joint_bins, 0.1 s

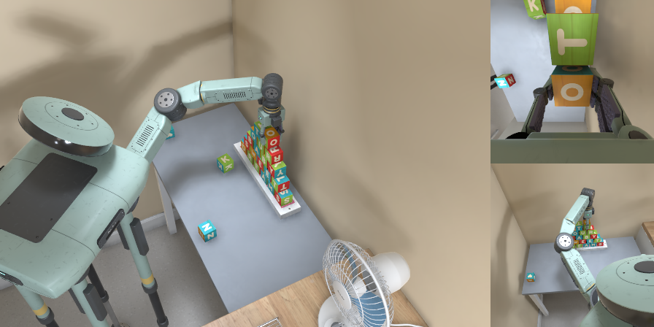R joints 3 117 88 68 66 101 -123, 675 -377 268, 0 0 -100, 76 -65 0, 50. Torso joints 607. Camera -559 -819 1620, 60 27 -75, 39 -92 -1

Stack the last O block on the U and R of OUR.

127 127 128 129 128 127 128 85 128
